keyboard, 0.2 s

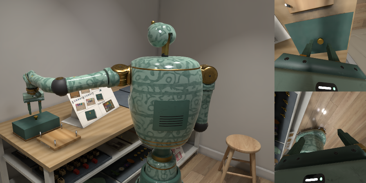R 339 882 1639, 0 100 0, 99 0 10, 110. L -597 607 1365, -1 100 1, -88 0 -48, 45. Base. Camera 1573, 1 32 95, 100 -2 0

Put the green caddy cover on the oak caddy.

L> d15 r39 s2 z19
